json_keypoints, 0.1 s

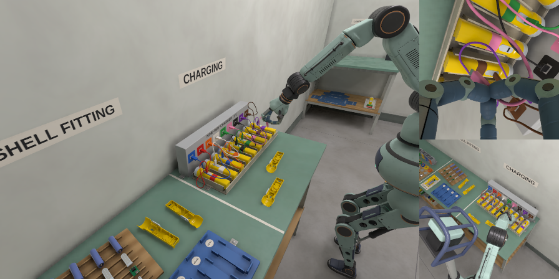R 570 181 142, 49 0 -87, 87 -6 49, 0, tips 0 -6 130, 8 3 132, -8 4 132. Base. Camera 192 1162 679, 52 -67 -53, -81 -59 -4
{"arm": {"points": [511.4, 181.4, 246.5, 561.0, 181.9, 136.8, 578.7, 180.6, 146.7], "thumb": [0.0, -6.4, 130.5], "index": [8.5, 3.3, 132.4], "middle": [-8.2, 3.7, 132.2]}, "base": [0.0, 0.0, 0.000]}

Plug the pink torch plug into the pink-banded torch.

{"arm": {"points": [520.9, 195.4, 239.5, 581.7, 190.7, 135.7, 597.9, 188.4, 147.2], "thumb": [0.0, -0.1, 126.2], "index": [-5.4, -3.4, 121.2], "middle": [4.4, -2.7, 122.0]}, "base": [0.0, 0.1, 0.000]}
